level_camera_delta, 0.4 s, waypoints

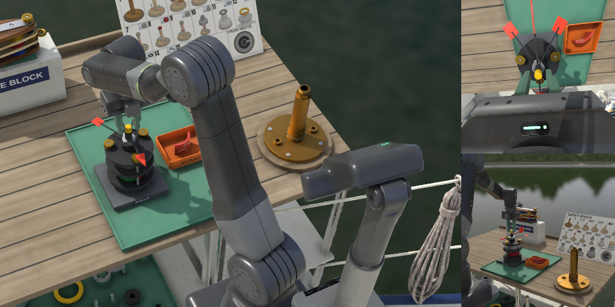R -157 1359 1242, 0 100 0, 89 0 45, 32. Base. Camera 1580, 5 76 65, 100 -6 0

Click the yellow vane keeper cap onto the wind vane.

R500456501500500500500 B500500500
